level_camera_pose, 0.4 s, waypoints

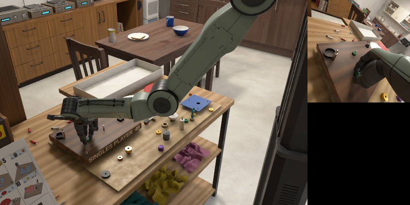R -292 793 1020, 0 100 0, 16 0 99, 15, tips 19 37 149, 32 71 150, 8 72 150, -13 52 68. Base. Camera 869, 0 52 86, 100 0 0
R427698505500600500516500599015t500500500i500500500m500500500r500500500 B500500500

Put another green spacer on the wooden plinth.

R429691506500600500517500599026t500496500i499507500m500506500r500497510
